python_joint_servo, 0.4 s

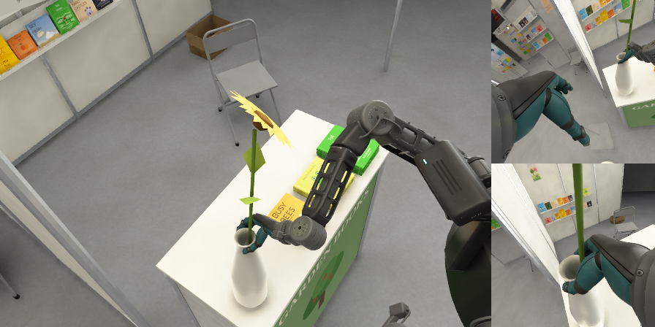R joints 124 15 -121 97 -117 77 -11, 656 -43 1405, 68 31 -66, 40 -92 -2, 47, tips 15 15 124, 20 75 125, 4 80 126, -13 78 122. L joints -4 125 42 99 123 -77 20, 450 305 1640, 2 -4 -100, -97 22 -3, 96, tips 15 12 123, 21 -106 124, 4 -106 125, -13 -107 122. Torso joints 596. Base. Camera 483 511 2452, 15 -62 -77, -99 -11 -10
right.servo_j([2.162, 0.266, -2.105, 1.686, -2.050, 1.337, -0.185])
right.gripper.move(0.047)
right.move_thumb(0.015, 0.015, 0.124)
right.move_index(0.020, 0.075, 0.125)
right.move_middle(0.004, 0.080, 0.126)
right.move_ring(-0.013, 0.078, 0.122)
left.servo_j([-0.065, 2.174, 0.736, 1.727, 2.138, -1.348, 0.350])
left.gripper.move(0.096)
left.move_thumb(0.015, 0.012, 0.123)
left.move_index(0.021, -0.106, 0.124)
left.move_middle(0.004, -0.106, 0.125)
left.move_ring(-0.013, -0.107, 0.122)
torso.move(0.596)
base.move(0.000, 0.000, 0.000)

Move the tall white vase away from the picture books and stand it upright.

right.servo_j([2.163, 0.260, -2.123, 1.689, -2.052, 1.324, -0.168])
right.gripper.move(0.032)
right.move_thumb(0.019, 0.046, 0.117)
right.move_index(0.020, 0.058, 0.122)
right.move_middle(0.004, 0.069, 0.123)
right.move_ring(-0.012, 0.074, 0.121)
left.servo_j([-0.066, 2.175, 0.736, 1.725, 2.138, -1.346, 0.349])
